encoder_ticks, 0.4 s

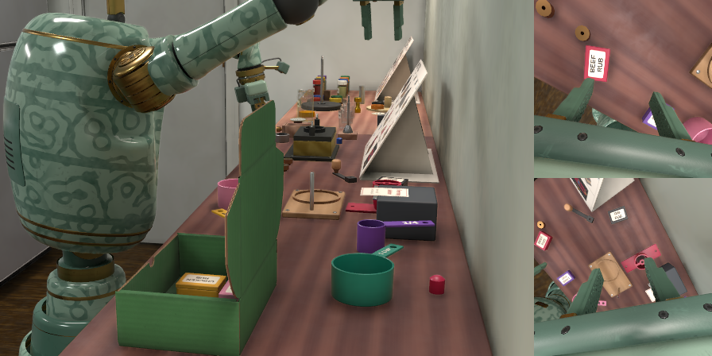R joints 134 33 -96 58 157 -131 40, 595 -274 363, 16 10 -98, 58 -82 1, 56. L joints 104 16 -85 110 119 -112 114, 445 1 127, 20 -6 -98, -27 -96 1, 75. Torso joints 268. Base. Camera -328 -1609 438, 43 87 -24, 90 -44 0
3571,2426,960,2705,3829,552,2506,56,3230,2233,1079,3299,3406,778,3345,75,268,0,0,2048

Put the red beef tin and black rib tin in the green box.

3571,2430,961,2708,3828,554,2505,56,3231,2230,1078,3297,3407,777,3347,75,268,6,25,2095
